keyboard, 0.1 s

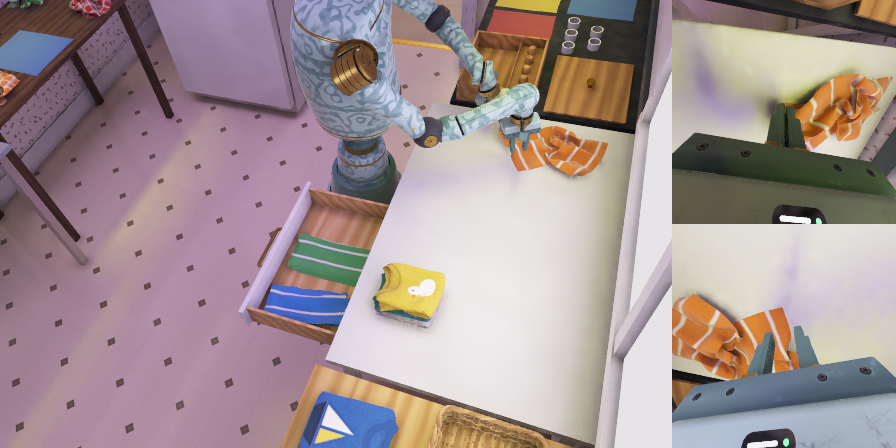R 422 1383 1325, 7 100 0, -99 7 -9, 28. L 412 1433 1505, 39 90 -16, 77 -42 -48, 2. Base. Camera 2279, -9 79 61, 99 11 0

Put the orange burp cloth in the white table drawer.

L> d1 f1 s3 B 0 0 0.3
